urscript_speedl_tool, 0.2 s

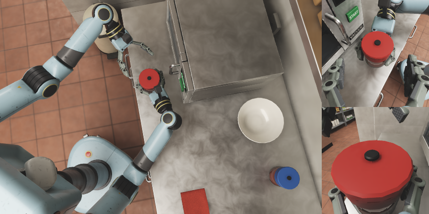R -77 1025 329, -43 25 86, 89 0 45, 76. L -98 947 346, 52 60 -60, -76 0 -65, 104. Camera 1994, -2 98 19, 100 2 0

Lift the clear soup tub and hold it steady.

speedl(in_tool([-0.002, -0.001, 0.003, 0.00, 0.00, 0.00]), a=5) # right
rq_move(129) # right
speedl(in_tool([-0.001, 0.000, -0.001, 0.00, 0.00, 0.00]), a=5) # left
rq_move(0) # left
